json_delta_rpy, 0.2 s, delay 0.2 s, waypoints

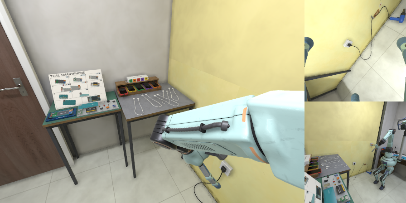R 297 -127 201, -4 -70 -71, -10 71 -69, 142, tips 0 -82 147, 71 41 147, -71 41 147. Base. Head -20 30. Camera 67 178 628, 82 -30 -50, -35 -94 0

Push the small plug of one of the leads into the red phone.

{"arm": {"position": {"x": 13.2, "y": 18.3, "z": 6.1}, "rotation": {"roll": 26.3, "pitch": -24.9, "yaw": -48.3}, "thumb": {"thumb_x": 0.0, "thumb_y": 0.1, "thumb_z": 0.0}, "index": {"index_x": 0.0, "index_y": -0.1, "index_z": 0.0}, "middle": {"middle_x": 0.1, "middle_y": -0.1, "middle_z": 0.0}}}
